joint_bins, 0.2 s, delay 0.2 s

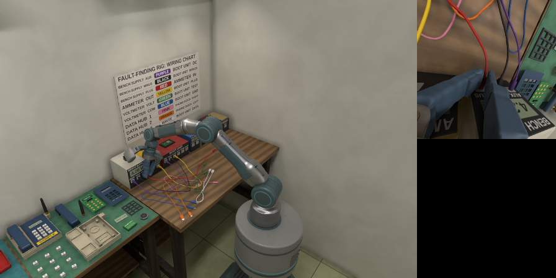R joints -11 45 70 22 63 2, 690 213 54, -1 34 -94, 2 94 34, 8. Torso joints 23. Base. Camera -455 1008 1087, 56 -66 -51, -77 -64 -1

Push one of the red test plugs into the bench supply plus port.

128 128 128 128 128 128 23 128 128 128 128
